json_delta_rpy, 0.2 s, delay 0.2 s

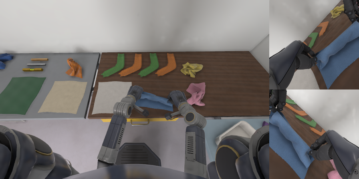R 427 -224 852, 39 3 -92, 91 15 39, 0, tips 16 39 125, 22 51 126, 6 51 126, -13 47 122, -28 49 109. L 455 -32 851, 36 -13 -92, -84 40 -38, 0, tips 18 -54 121, 17 -63 126, 4 -40 121, -13 -47 122, -28 -50 109. Base. Head 0 57. Camera 101 -1 1470, 54 0 -84, 0 -100 0

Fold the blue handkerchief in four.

{"right": {"position": {"x": 9.0, "y": -0.6, "z": 6.3}, "rotation": {"roll": -0.9, "pitch": -2.1, "yaw": 0.1}}, "left": {"position": {"x": 8.6, "y": -1.9, "z": 5.5}, "rotation": {"roll": 0.6, "pitch": -2.4, "yaw": 0.5}}}
